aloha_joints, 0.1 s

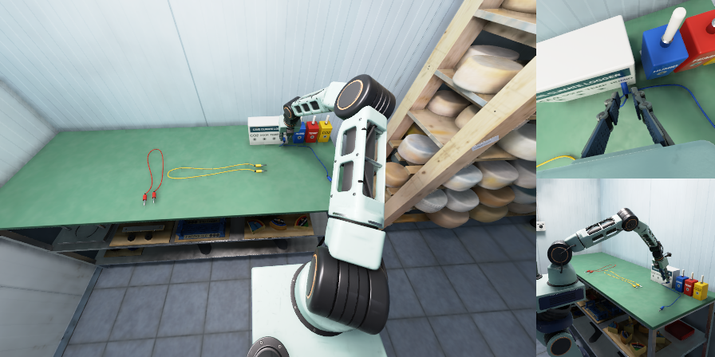R joints 21 61 34 74 -54 30 33, 767 -18 84, 46 0 -89, -1 -100 -1, 27. Torso joints 406. Base. Head -4 52. Camera -5 130 716, 61 -4 -79, -7 -100 0
[0.367, 1.069, 0.588, 1.293, -0.938, 0.526, 0.581, 0.19, 0.406, 0.000, 0.000, 0.000, -0.070, 0.907]

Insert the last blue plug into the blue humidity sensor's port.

[0.356, 0.991, 0.545, 1.367, -0.927, 0.523, 0.685, 0.19, 0.406, 0.000, 0.000, 0.000, -0.069, 0.908]
